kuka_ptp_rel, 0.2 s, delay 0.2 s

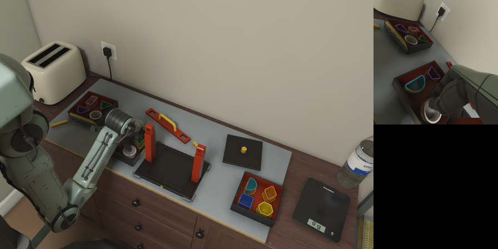R joints 13 -5 136 13 -103 -24, 451 -29 852, -8 -8 -99, 95 28 -10, 0, tips 19 42 149, 23 61 150, 8 54 75, -14 52 68. Torso joints 588. Base. Camera -177 -501 1798, 64 25 -72, 42 -90 7

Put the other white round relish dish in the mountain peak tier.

PTP_REL {A1 -0.03, A2 0.03, A3 -0.06, A4 -0.03, A5 0.01, A6 0.02}
GRIP(12.1)
SET_thumb({thumb_x 0.4, thumb_y -3.2, thumb_z -0.5})
SET_index({index_x -1.1, index_y 9.4, index_z -0.7})
SET_middle({middle_x 0.0, middle_y -0.2, middle_z 5.5})
SET_ring({ring_x 1.0, ring_y -2.3, ring_z 6.3})
